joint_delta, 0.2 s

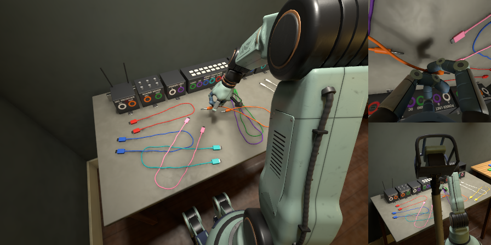R joints 26 18 102 24 53 -111, 438 -148 65, 9 23 -97, 32 92 24, 14, tips 0 28 103, 8 -1 129, -8 -1 130. Torso joints 166. Base. Camera 48 179 589, 56 -25 -79, -41 -91 0

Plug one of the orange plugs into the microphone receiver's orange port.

R468465506494507600497t500500500i486499490m514499490 B500500500
